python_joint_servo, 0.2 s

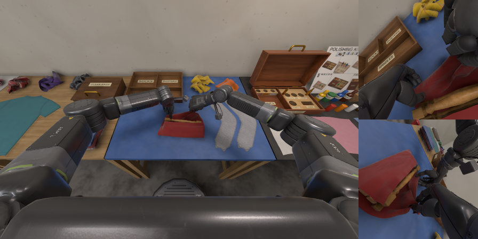R joints 59 36 -74 85 82 -45 -58, 533 -94 63, 37 -1 -93, 1 100 0, 0, tips 17 44 125, 21 57 125, 3 50 127, -12 47 122, -27 48 110. L joints 68 19 -90 75 50 -67 64, 533 51 19, -24 0 -97, -97 1 24, 25, tips 15 -26 124, 21 -67 125, 4 -67 125, -12 -68 121, -28 -70 109. Torso joints 362. Base. Head 0 54. Camera 68 -1 623, 58 0 -82, 0 -100 0
right.servo_j([1.037, 0.634, -1.291, 1.484, 1.426, -0.785, -1.012])
right.gripper.move(0.000)
right.move_thumb(0.017, 0.044, 0.125)
right.move_index(0.021, 0.057, 0.125)
right.move_middle(0.003, 0.050, 0.127)
right.move_ring(-0.012, 0.047, 0.122)
right.move_little(-0.027, 0.048, 0.110)
left.servo_j([1.188, 0.323, -1.565, 1.305, 0.874, -1.162, 1.117])
left.gripper.move(0.025)
left.move_thumb(0.015, -0.026, 0.124)
left.move_index(0.021, -0.067, 0.125)
left.move_middle(0.004, -0.067, 0.125)
left.move_ring(-0.012, -0.068, 0.121)
left.move_little(-0.028, -0.070, 0.109)
torso.move(0.362)
base.move(0.000, 0.000, 0.000)
head.move(0.000, 0.951)

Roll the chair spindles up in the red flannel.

right.move_thumb(0.017, 0.067, 0.116)
right.move_index(0.020, 0.047, 0.121)
right.move_middle(0.005, 0.041, 0.122)
left.servo_j([1.187, 0.323, -1.566, 1.306, 0.870, -1.160, 1.120])
left.move_thumb(0.015, -0.028, 0.124)
left.move_index(0.021, -0.065, 0.125)
left.move_middle(0.004, -0.066, 0.125)
left.move_ring(-0.012, -0.067, 0.121)
left.move_little(-0.028, -0.069, 0.109)
